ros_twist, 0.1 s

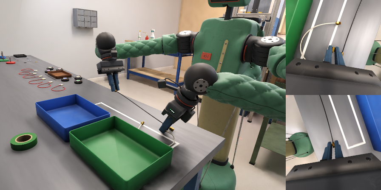R 734 -168 70, 6 42 -91, 99 -14 0, 10. L 767 140 21, 5 -43 -90, -99 -13 1, 10. Camera 1227 453 329, -69 -64 -34, -69 72 7

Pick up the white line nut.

right_twist: {linear: {x: 0.004, y: -0.014, z: -0.114}, angular: {x: 0.00, y: 0.00, z: 0.00}}
right_gripper: {position: 0.000}
left_twist: {linear: {x: 0.000, y: 0.000, z: 0.000}, angular: {x: 0.00, y: 0.00, z: 0.05}}
left_gripper: {position: 0.000}
